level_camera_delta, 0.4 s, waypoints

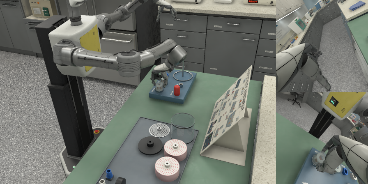R 66 870 1344, -1 100 0, -88 0 48, 27, tips 14 21 134, 16 80 135, 7 48 76, -11 44 69. L 153 680 1890, -1 100 0, -100 -1 -5, 104, tips 9 10 133, 25 -112 135, 7 -113 135, -11 -113 131. Base. Camera 954, -4 56 83, 100 7 0

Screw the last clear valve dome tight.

R500499500500565500485t500510498i501487498m500500495r500500495 L500500500 B500500500
